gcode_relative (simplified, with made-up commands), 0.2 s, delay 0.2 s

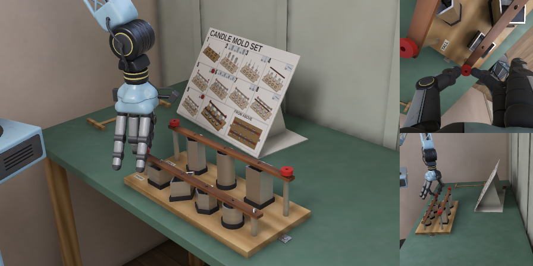R 371 -254 102, 1 0 -100, -97 -25 -1, 19, tips 0 -23 175, 30 105 172, 0 19 177, -30 104 173. Base. Camera -624 -1020 719, 77 47 -43, 50 -87 -5

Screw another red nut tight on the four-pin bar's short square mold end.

G91 G1 X-0.5 Y0.8 Z0.0 A0.5 B-0.2 C-21.1 S4.4
